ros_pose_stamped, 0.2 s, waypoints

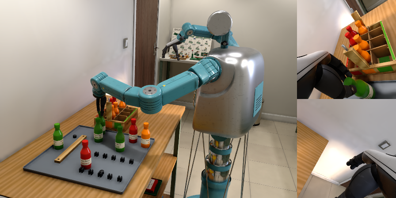R 493 -244 323, 0 0 -100, 100 0 0, 96, tips 15 -12 123, 21 106 124, 4 106 125. L 511 428 129, -1 0 -100, -78 63 1, 18, tips 15 -30 124, 21 -62 125, 4 -63 125. Base. Camera -379 1369 664, 51 -79 -33, -83 -55 4
right_pose: {position: {x: 0.4933, y: -0.2443, z: 0.3232}, orientation: {x: 0.707, y: 0.707, z: 0.000, w: 0.000}}
right_gripper: {position: 0.0960}
right_thumb: {thumb_x: 0.0150, thumb_y: -0.0120, thumb_z: 0.1231}
right_index: {index_x: 0.0212, index_y: 0.1056, index_z: 0.1243}
right_middle: {middle_x: 0.0040, middle_y: 0.1063, middle_z: 0.1253}
left_pose: {position: {x: 0.5112, y: 0.4278, z: 0.1294}, orientation: {x: 0.432, y: -0.902, z: -0.001, w: 0.005}}
left_gripper: {position: 0.0178}
left_thumb: {thumb_x: 0.0152, thumb_y: -0.0298, thumb_z: 0.1242}
left_index: {index_x: 0.0208, index_y: -0.0623, index_z: 0.1249}
left_middle: {middle_x: 0.0039, middle_y: -0.0628, middle_z: 0.1252}
base: {forward: 0.0000, left: 0.0000, turn_left: 0.000}

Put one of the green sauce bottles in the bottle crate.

right_pose: {position: {x: 0.4932, y: -0.2444, z: 0.3233}, orientation: {x: 0.707, y: 0.707, z: 0.000, w: 0.000}}
left_pose: {position: {x: 0.5112, y: 0.4278, z: 0.1414}, orientation: {x: 0.432, y: -0.902, z: -0.001, w: 0.005}}
left_gripper: {position: 0.0026}
left_thumb: {thumb_x: 0.0162, thumb_y: -0.0428, thumb_z: 0.1212}
left_index: {index_x: 0.0202, index_y: -0.0561, index_z: 0.1230}
left_middle: {middle_x: 0.0040, middle_y: -0.0576, middle_z: 0.1241}
